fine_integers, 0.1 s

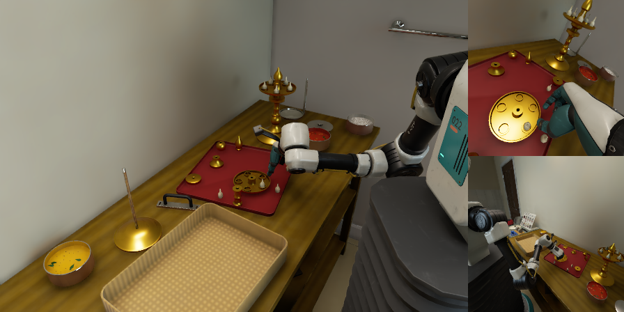R 345 -447 69, 28 -4 -96, -15 -99 0, 12, tips 15 27 124, 16 65 125, 7 44 68, -10 41 62, -22 41 56. Base. Camera 423 505 728, 4 -84 -54, -100 -3 -2
34473,-44708,6933,30849,-2265,4441,1223,1525,2731,12418,1566,6516,12530,666,4392,6803,-984,4051,6191,-2184,4059,5583,0,0,0

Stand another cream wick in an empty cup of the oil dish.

30512,-48550,7143,30913,-3363,3258,1260,1543,2737,12417,1563,6565,12529,667,4391,7008,-984,4050,6396,-2184,4058,5755,-11,5,1
